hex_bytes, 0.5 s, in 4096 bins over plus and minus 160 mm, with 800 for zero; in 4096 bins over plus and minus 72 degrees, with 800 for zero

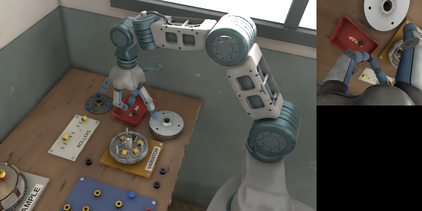R -66 672 711, 0 100 -1, -56 0 -83, 11, tips 0 -13 157, 109 0 149, 0 17 156, -109 0 149. Camera 764, 4 69 72, 100 -5 0

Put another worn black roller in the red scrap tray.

6BD5BDA9E805806ACEFFF8008008007D280081980080080083780081F
